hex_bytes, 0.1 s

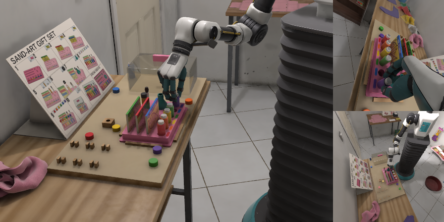R 0 622 1233, -2 100 -2, -58 -3 -82, 17, tips 15 30 124, 24 62 125, 6 62 125, -10 43 56, -22 42 51. Base. Camera 1541, -2 48 88, 100 5 0

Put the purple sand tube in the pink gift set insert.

800800800800800800D2D7FF7CD8008008288017FD81B802800800800800800800800800800
